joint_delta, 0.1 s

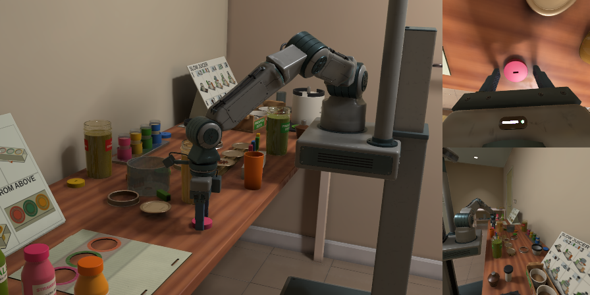R joints -81 68 -30 64 34 55 35, 320 602 18, 0 0 -100, 23 -97 0, 72. Torso joints 556. Base. Camera -125 1772 569, 31 -91 -28, -94 -33 3

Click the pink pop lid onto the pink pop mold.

R501503501499501498500500 B500500500
